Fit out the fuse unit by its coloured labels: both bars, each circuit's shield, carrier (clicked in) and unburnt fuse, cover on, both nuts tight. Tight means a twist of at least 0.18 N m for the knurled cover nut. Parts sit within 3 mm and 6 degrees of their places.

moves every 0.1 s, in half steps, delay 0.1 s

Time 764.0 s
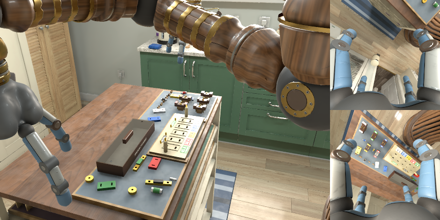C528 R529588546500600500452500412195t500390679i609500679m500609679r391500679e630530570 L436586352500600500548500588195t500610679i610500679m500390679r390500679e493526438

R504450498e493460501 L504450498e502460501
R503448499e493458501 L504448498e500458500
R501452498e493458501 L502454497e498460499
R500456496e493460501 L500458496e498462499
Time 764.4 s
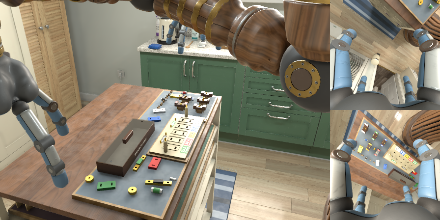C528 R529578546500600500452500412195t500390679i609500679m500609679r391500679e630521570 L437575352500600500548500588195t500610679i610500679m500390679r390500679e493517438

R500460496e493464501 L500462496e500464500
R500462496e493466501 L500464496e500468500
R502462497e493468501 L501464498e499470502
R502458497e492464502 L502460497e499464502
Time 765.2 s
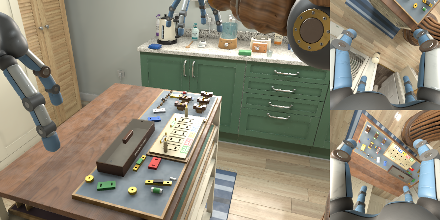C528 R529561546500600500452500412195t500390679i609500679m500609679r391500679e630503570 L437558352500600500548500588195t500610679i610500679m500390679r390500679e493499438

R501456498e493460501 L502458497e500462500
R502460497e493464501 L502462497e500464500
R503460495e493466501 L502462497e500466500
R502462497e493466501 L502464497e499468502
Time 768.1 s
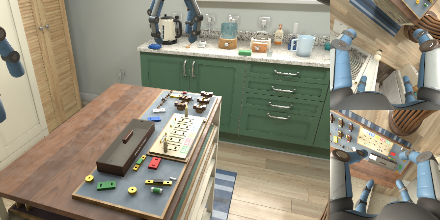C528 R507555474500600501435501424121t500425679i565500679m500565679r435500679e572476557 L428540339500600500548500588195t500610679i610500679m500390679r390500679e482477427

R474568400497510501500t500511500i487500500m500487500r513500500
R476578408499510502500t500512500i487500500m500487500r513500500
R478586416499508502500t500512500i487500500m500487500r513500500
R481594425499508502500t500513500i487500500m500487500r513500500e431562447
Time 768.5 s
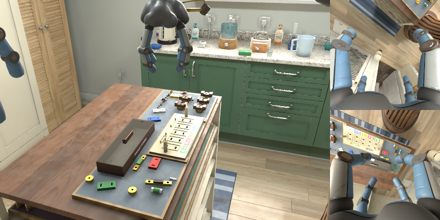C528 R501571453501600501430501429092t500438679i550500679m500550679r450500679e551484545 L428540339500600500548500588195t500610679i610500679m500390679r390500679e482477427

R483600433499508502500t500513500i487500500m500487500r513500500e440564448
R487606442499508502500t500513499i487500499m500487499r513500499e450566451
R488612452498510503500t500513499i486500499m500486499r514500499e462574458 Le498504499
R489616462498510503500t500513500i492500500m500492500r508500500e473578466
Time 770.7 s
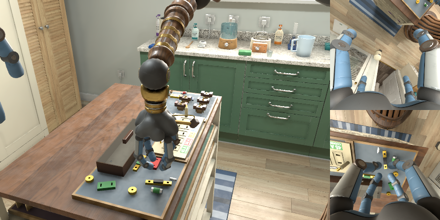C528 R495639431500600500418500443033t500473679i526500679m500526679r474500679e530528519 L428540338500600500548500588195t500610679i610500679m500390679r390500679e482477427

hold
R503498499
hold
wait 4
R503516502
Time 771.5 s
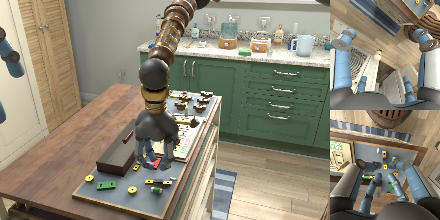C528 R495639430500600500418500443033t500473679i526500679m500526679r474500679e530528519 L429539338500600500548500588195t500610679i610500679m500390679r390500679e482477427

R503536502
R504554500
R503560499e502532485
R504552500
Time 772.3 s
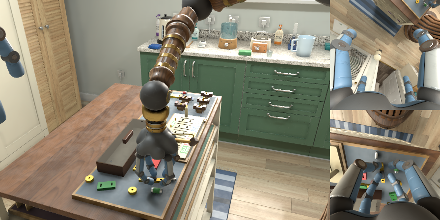C528 R495655431500600501418500443033t500473679i526500679m500526679r476499677e531537516 L429539338500600500548500588195t500610679i610500679m500390679r390500679e482477427

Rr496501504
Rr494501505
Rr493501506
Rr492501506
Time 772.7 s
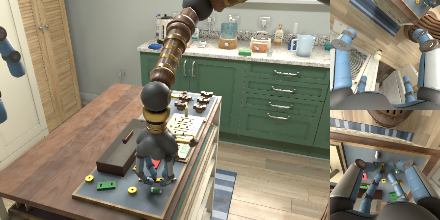C528 R494655431499600501418500443033t500473679i526500679m500526679r478500675e531538516 L429539338500600500548500588195t500610679i610500679m500390679r390500679e482477427

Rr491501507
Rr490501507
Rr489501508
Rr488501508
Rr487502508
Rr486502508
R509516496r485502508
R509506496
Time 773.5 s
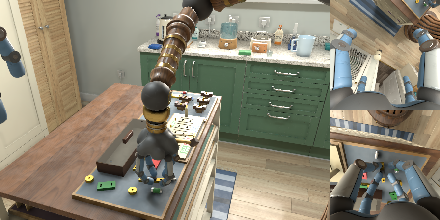C528 R494655431499600502418500443033t500473679i526500679m500526679r478499677e531537515 L429539338500600500548500588195t500610679i610500679m500390679r390500679e482477427

R506494497r484502508
R504486500
R503480502e499486506
R503480502r496500500
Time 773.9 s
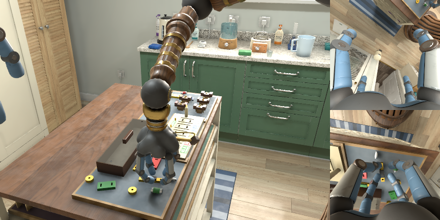C528 R495652430500600501418500443033t500473679i526500679m500526679r464501685e531537516 L429540338500600500548500588195t500610679i610500679m500390679r390500679e482477427

R503484499r508499495
R504490500r511499494
R504494500
R502496501
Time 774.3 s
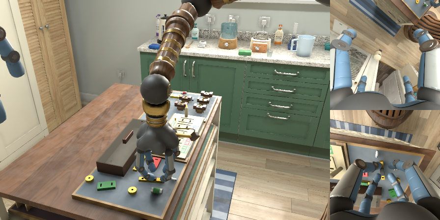C528 R495650430500600500418500443033t500473679i526500679m500526679r471501680e531534517 L429539338500600500548500588195t500610679i610500679m500390679r390500679e482477427

hold
hold
hold
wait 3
R493494508500498500500t500497500i504500500m500504500r497500500
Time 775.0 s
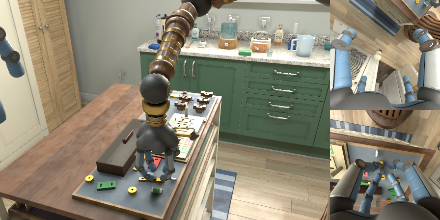C528 R495649430500600500418500443033t500473679i526500679m500526679r473500679e531534517 L429539338500600500548500588195t500610679i610500679m500390679r390500679e482477427

R483490513500494500500
R477496517500492500500
R480508514500494500500
R488514509500496500500
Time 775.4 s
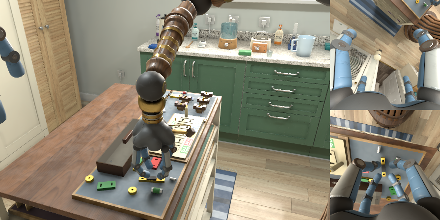C528 R491649433500600500420500440039t500471679i530500679m500530679r470500679e531533518 L429539338500600500548500588195t500610679i610500679m500390679r390500679e482477427

R497512505499496502500
R501508503
R503504502
hold
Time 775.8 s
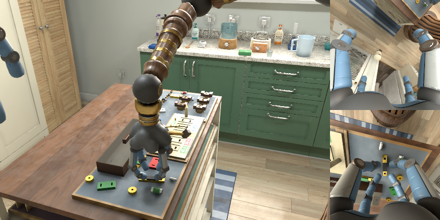C528 R489652434500600500422500438040t500470679i530500679m500530679r470500679e531535517 L429539338500600500548500588195t500610679i610500679m500390679r390500679e482477427

hold
hold
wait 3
R502512501500498500500e496504491
R502524501
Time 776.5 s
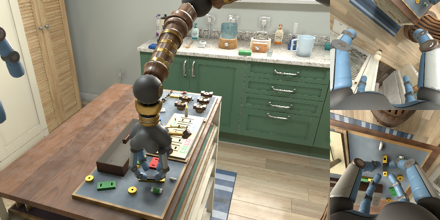C528 R490652434500600500422500438040t500470679i530500679m500530679r470500679e531535518 L429539338500600500548500588195t500610679i610500679m500390679r390500679e482477427

R503526499
R503520502
hold
hold
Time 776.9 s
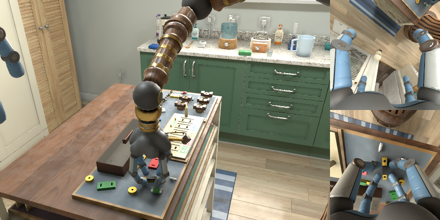C528 R489657434500600500422500437040t500470679i530500679m500530679r470500679e531537516 L429539338500600500548500588195t500610679i610500679m500390679r390500679e482477427

R503498499
hold
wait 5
Rt500505500i495500500m500495500r506500500
hold
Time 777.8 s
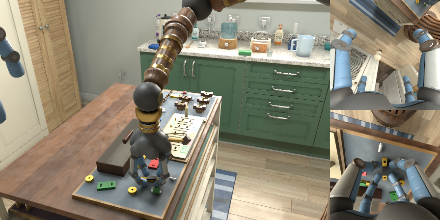C528 R489657434500600500422500437040t500471679i530500679m500530679r470500679e531537516 L429539338500600500548500588195t500610679i610500679m500390679r390500679e482477427

Rt500505500i495500500
Rt500505500i495500500m500495500r506500499
Rt500505500i495500500m500495500r506500499
Rt500505500i495500500m500495500r506500500
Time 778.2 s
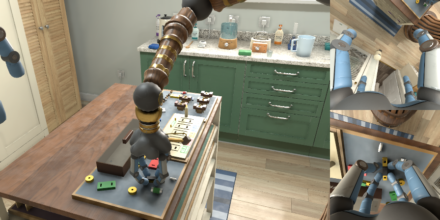C528 R489657434500600500422500437026t500478679i524500679m500524679r477500679e531537516 L429539338500600500548500588195t500610679i610500679m500390679r390500679e482477427

Rt500501500i499500500m500499500r501500500
Rt500504498i495500497m500495497r505500497
Rt500504497i493500496m499493496r506500496
hold
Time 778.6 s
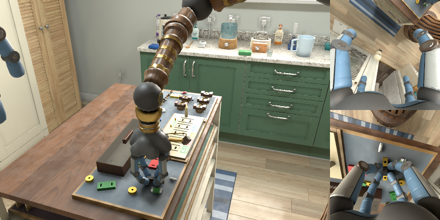C528 R489657434500600500422500437024t500479679i522500679m501522679r479500679e531537516 L429539338500600500548500588195t500610679i610500679m500390679r390500679e482477427

Ri494499497m499495498r505501498
Rr504502498
Ri495498498
Ri495497498
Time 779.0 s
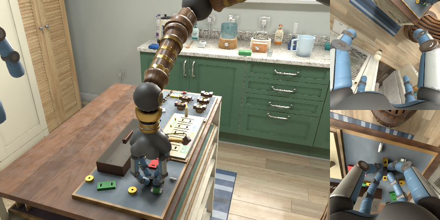C528 R489657434500600500422500437022t500480678i522501678m501521678r480499678e531537516 L429539338500600500548500588195t500610679i610500679m500390679r390500679e482477427

hold
R502492501500496500500
R503480502500492500500
R505460507500484500500
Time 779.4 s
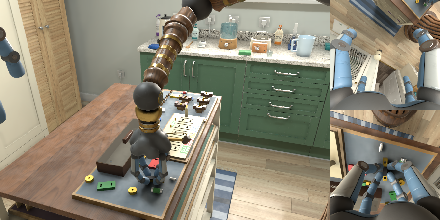C528 R489656434500600500424500435022t500480678i522500679m501521679r480499678e531537516 L429539338500600500548500588195t500610679i610500679m500390679r390500679e482477427

R506436517500470500500i494497497m498496498r504503498e494446522
R507424541500454500500e500426537
R512426571500444500500e517422556
R516442597500440500500e537432572
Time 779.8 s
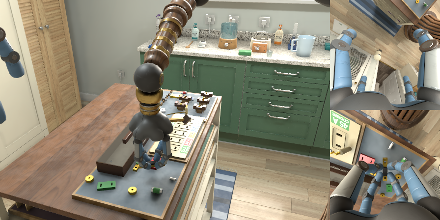C528 R490643440500600500444500417023t500480678i522500679m501522679r480500678e531526521 L429540338500600500548500588195t500610679i610500679m500390679r390500679e482477427

R520464610501438498500e546440572
R522482616501438498500e551448568
R521492618501438498500e554458563
R518502614500438500500e552462555
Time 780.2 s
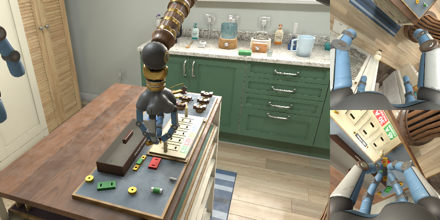C528 R494636464500600500487500401023t500480678i522500679m501522679r480500678e541512537 L429539339500600500548500588195t500610679i610500679m500390679r390500679e482477427

R520510608500440500500
R518520590501448498500
R513532567501460498500m497495498r504503498
R507536541502468501500
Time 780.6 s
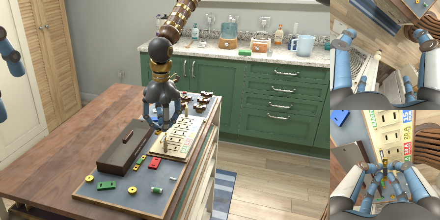C528 R498640486500600500528500404023t500480678i522500679m501522679r480500678e552506548 L429539339500600500548500588195t500610679i610500679m500390679r390500679e482477427

R504534521502476501500
R502526508502484501500e506534501
R503518502500490500500e511538504
R504510500500494500500e508528502
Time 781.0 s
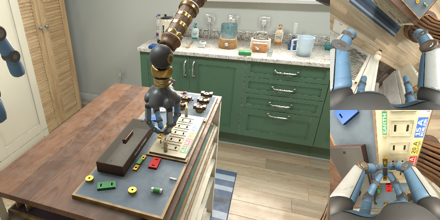C528 R498647490500600500543500410023t500480678i522500679m501522679r479500678e555510549 L429539338500600500548500588195t500610679i610500679m500390679r390500679e482477427

R503506499e499516497
R501502498502498501500e498510496
Re498506499
hold
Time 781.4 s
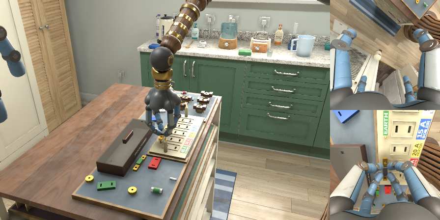C528 R499648490500600500546500411023t500480678i522500679m501522679r479500678e556514550 L429539339500600500548500588195t500610679i610500679m500390679r390500679e482477427

hold
hold
R503498499
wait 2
Rm496495497
hold
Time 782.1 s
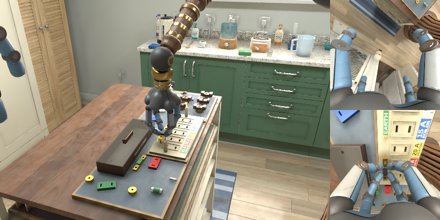C528 R499648490500600501546500411023t500480678i522500679m501522679r479500678e556514550 L429539339500600500548500588195t500610679i610500679m500390679r390500679e482478427

R501498498
hold
R502498497
hold
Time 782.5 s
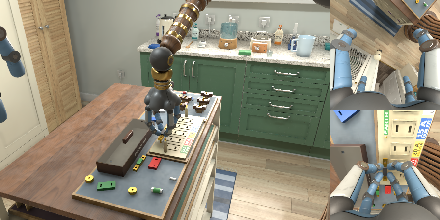C528 R498648490500600501546500411023t500480678i522500678m500522678r479500678e556514550 L429539339500600500548500588195t500610679i610500679m500390679r390500679e482478427

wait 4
R502500501
R502504504500502500500
R502508504
R502510501
